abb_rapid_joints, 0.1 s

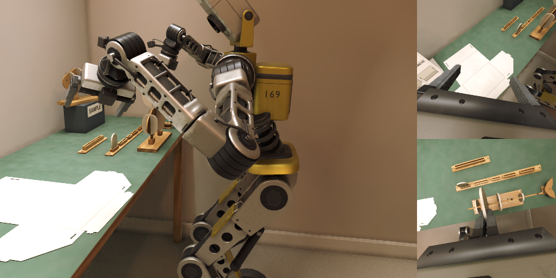R joints 92 61 -65 133 -90 102 70, 369 -217 258, 35 0 -94, 0 -100 0, 4. L joints -19 64 55 121 105 -86 137, 363 369 276, 57 -50 -65, -79 -55 -27, 110. Torso joints 326. Base. Camera -3 1155 443, 11 -95 -28, -99 -13 4
T_ROB_R: MoveAbsJ [92.3,61.3,-65.0,132.9,-90.3,102.2,69.5], vmax, fine, tool0;
T_ROB_R: g_MoveTo 4.0;
T_ROB_L: MoveAbsJ [-18.8,64.4,54.7,120.6,104.9,-85.5,137.3], vmax, fine, tool0;
T_ROB_L: g_MoveTo 110.0;
Set_torso [326.3];
Set_base [0.0,0.0,0.0];

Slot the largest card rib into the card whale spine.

T_ROB_R: MoveAbsJ [91.5,61.6,-65.3,133.4,-91.1,101.6,69.5], vmax, fine, tool0;
T_ROB_R: g_MoveTo 0.0;
